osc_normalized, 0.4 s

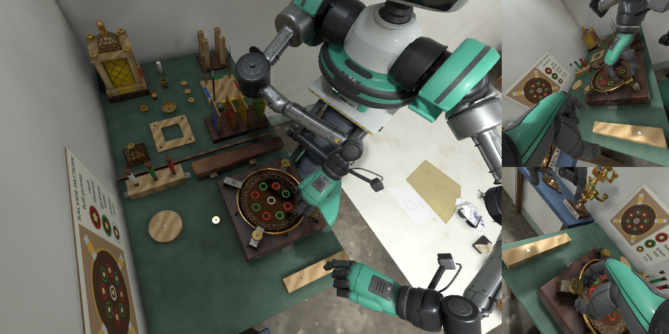R 398 149 100, -1 -1 -100, 100 -3 -1, 29, tips 15 25 124, 24 69 125, 6 69 125, -10 40 66, -22 39 59. L 516 320 178, 5 -18 -98, -24 95 -18, 48, tips 15 -4 125, 15 -89 125, 6 -44 74, -9 -40 66, -21 -39 59. Base. Camera 755 188 805, -40 -31 -86, -71 70 8

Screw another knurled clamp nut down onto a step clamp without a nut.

[0.027, 0.104, -0.006, 0.008, 0.010, 0.856, 0.25, 0.000, -0.009, 0.000, 0.000, 0.010, 0.000, 0.000, 0.008, 0.001, 0.000, 0.000, 0.000, 0.000, 0.000, 0.000, 0.000, 0.000, 0.000, 0.000, 0.000, 0.000, 0.02, 0.000, 0.000, 0.000, 0.000, 0.000, 0.000, 0.000, 0.000, 0.000, 0.000, 0.000, 0.000, 0.000, 0.000, 0.000, 0.000, 0.000, 0.000]
